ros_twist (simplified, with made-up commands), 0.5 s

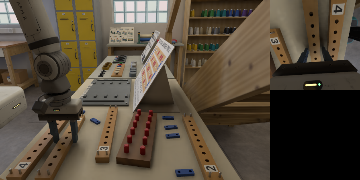R 416 -48 20, 1 0 -100, -100 -1 -1, 47. Camera 636 -512 348, -2 94 -35, 100 2 -1

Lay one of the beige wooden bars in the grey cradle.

twist: {linear: {x: 0.001, y: 0.000, z: -0.003}, angular: {x: 0.00, y: 0.00, z: 0.00}}
gripper: {position: 0.007}
